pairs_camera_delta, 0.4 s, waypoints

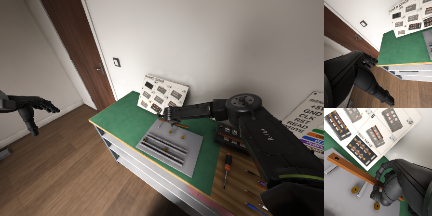R 79 107 726, 0 75 66, 48 -58 66, 3, tips 15 28 90, 20 48 92, 5 38 53, -8 35 47, -18 35 43. L -376 40 351, 0 76 65, 13 64 -75, 81, tips 13 10 103, 18 -89 104, 3 -90 105, -11 -90 102, -24 -88 86. Base. Camera 664, 0 -76 -65

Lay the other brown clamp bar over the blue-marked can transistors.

R: position x=+180 y=+7 z=-9 rotation rx=-0.4 ry=+0.2 rz=+0.2 grip=-3 thumb thumb_x=+2 thumb_y=+11 thumb_z=-5 index index_x=-2 index_y=-10 index_z=-7 middle middle_x=+0 middle_y=-1 middle_z=+1 ring ring_x=-1 ring_y=+1 ring_z=+0 little little_x=+0 little_y=+0 little_z=+0 | L: position x=+1 y=+0 z=+0 rotation rx=+0.0 ry=-0.1 rz=+0.1 | base forward=+0 left=+0 turn_left=+0.0
